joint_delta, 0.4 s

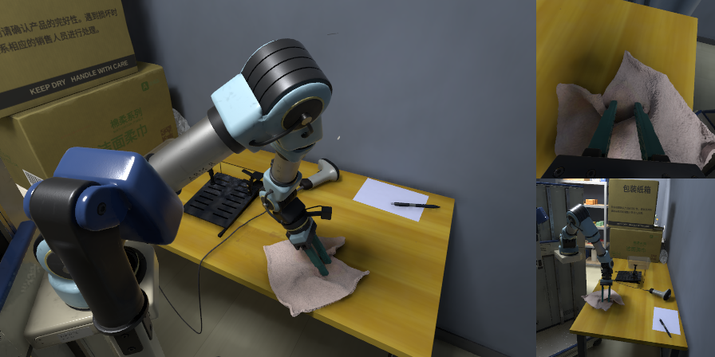R joints 102 51 36 129 68 -52 151, 211 -603 18, -30 -42 -86, -82 58 0, 29. Torso joints 644. Camera -304 -324 695, 79 -21 -57, -27 -96 -3

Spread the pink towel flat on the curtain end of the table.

R484495516598443465582500
